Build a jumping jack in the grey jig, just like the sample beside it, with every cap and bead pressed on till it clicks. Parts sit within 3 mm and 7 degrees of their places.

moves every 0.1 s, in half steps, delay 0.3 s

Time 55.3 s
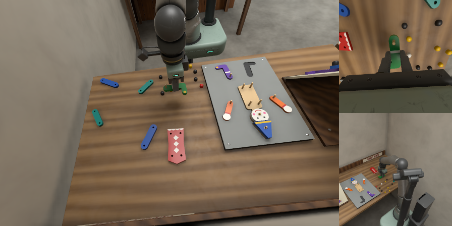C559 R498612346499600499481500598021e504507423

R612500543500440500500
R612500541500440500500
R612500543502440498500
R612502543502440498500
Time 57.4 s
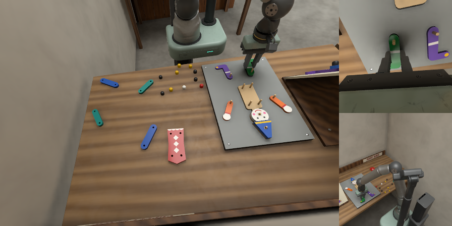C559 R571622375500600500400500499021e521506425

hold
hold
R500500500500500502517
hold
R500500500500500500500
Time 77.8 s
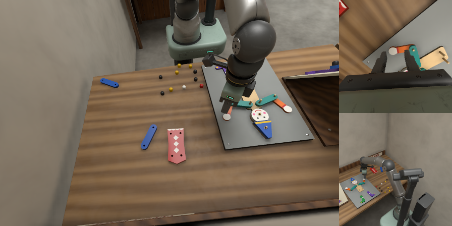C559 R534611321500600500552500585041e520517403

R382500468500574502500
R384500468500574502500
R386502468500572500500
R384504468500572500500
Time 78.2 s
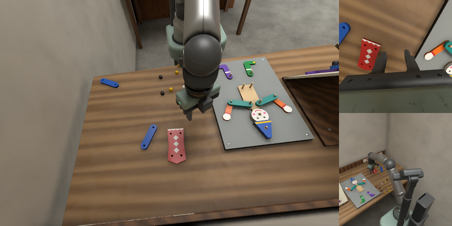C559 R508611314500600500590500543041e514520399

R392512470500568500500
R409518475500558500500
R434524482498542502500
R465526491498522502500
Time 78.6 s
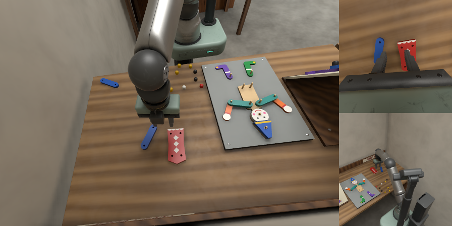C559 R482612306500600500599500488041e507527391

R489518496
R498508500500502500500
R502502500
hold
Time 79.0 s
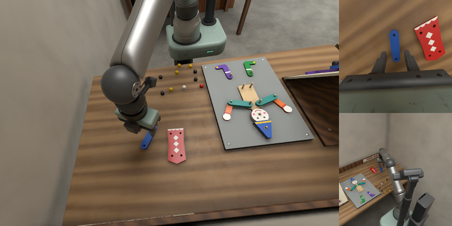C559 R470617303500600500593500462041e502534385

hold
R500508500
R500518500
R500530500
R500536500
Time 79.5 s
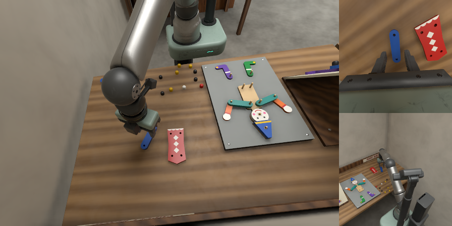C559 R470618303500600500592500462041e501535384

R500534500
R500528500
R500518498
R500510498
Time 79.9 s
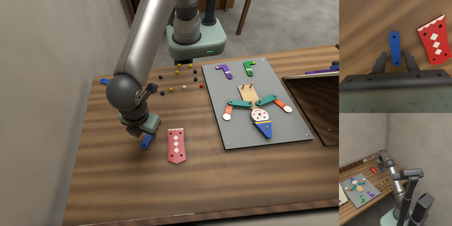C559 R470624303500600500592500462041e501536383

hold
hold
hold
R500500500500500500460
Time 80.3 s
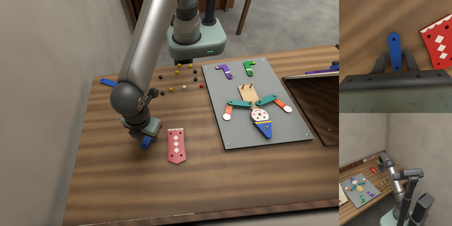C559 R470628303500600500592500462041e501538381

hold
hold
hold
R502494500
R502482500
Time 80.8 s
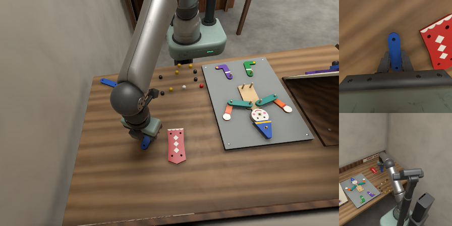C559 R470628303500600500592500462024e501538381

R507462506500498500500
R518442512500494500500e518470522
R540436525500488500500
R567444542500480500500
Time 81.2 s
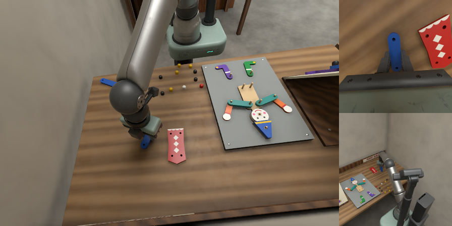C559 R470625303500600500592500462024e501537382

R587460555500474500500
R598478561502472500500
R599492563502472500500
R602496562500472500500
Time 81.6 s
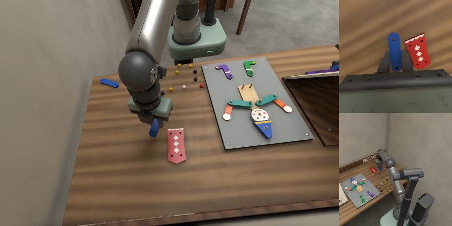C559 R479614308500600499596500471024e507527390

R600498561500470500500
R600500561502470500500
R601500564502472498500
R601500564500472498500
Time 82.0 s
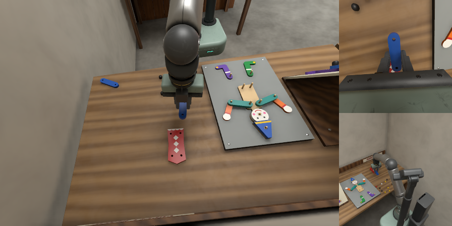C559 R504611324500600499600500495024e515516405

R599500563500470500500
R600500561502470500500
R596500559502472500500
R591502555500474500500
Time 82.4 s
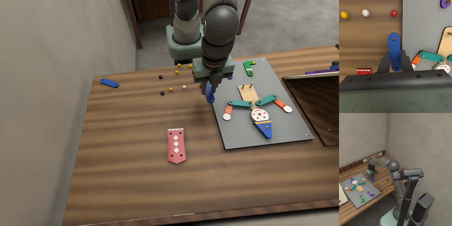C559 R526611338500600499598500518024e519510417

R578504549500478500500
R561504539500482500500
R542508525500488498500
R524512513500494498500
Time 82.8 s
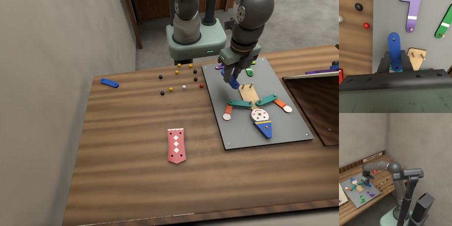C559 R547611351500600499592501538024e523507425

R507510504
R502504500
hold
hold
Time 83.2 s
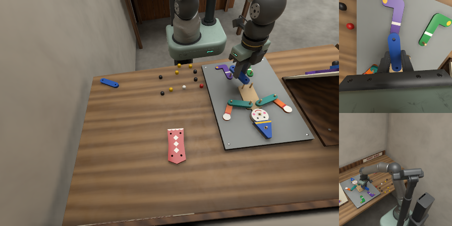C559 R555613356500600500589500545024e525506427

hold
R498508500500498500500
R498514500
R500518500
R500518500
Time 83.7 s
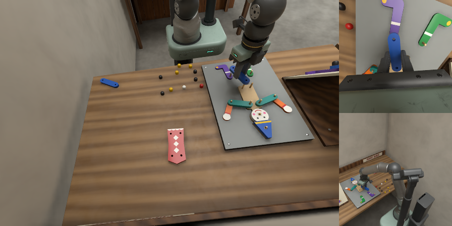C559 R555614356500600500589500545024e525506427

R500516500
R500516500
R500516500
R500516500
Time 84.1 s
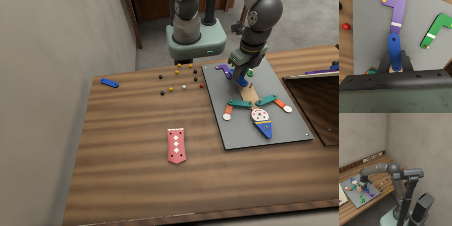C559 R555618356500600500589500546024e526507425

R500518500
R500516500
R500510500
hold
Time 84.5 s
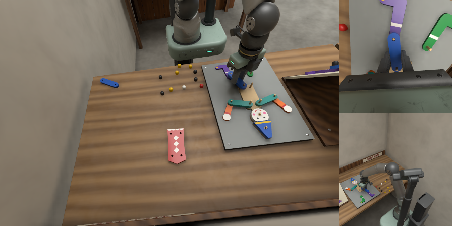C559 R555621356500600500589500546024e526508423

hold
R500502500500500500517
hold
hold
hold
